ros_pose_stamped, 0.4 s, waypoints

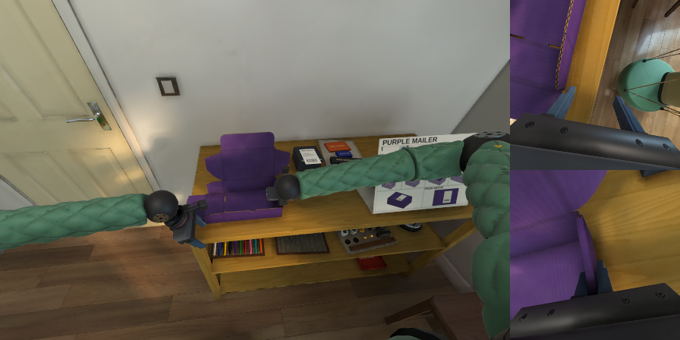R 654 -168 825, 53 -1 -85, -2 -100 -1, 9. L 511 133 835, 7 -35 -93, -100 -2 -7, 70. Camera 143 -9 1463, 73 -9 -68, -12 -99 0
right_pose: {position: {x: 0.6539, y: -0.1684, z: 0.8252}, orientation: {x: 0.962, y: -0.013, z: 0.273, w: 0.001}}
right_gripper: {position: 0.0091}
left_pose: {position: {x: 0.5112, y: 0.1333, z: 0.8345}, orientation: {x: 0.696, y: -0.694, z: 0.151, w: 0.101}}
left_gripper: {position: 0.0696}

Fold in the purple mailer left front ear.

right_pose: {position: {x: 0.6542, y: -0.1699, z: 0.8208}, orientation: {x: 0.959, y: -0.011, z: 0.283, w: 0.002}}
right_gripper: {position: 0.0069}
left_pose: {position: {x: 0.5015, y: 0.1196, z: 0.8242}, orientation: {x: 0.701, y: -0.695, z: 0.144, w: 0.074}}
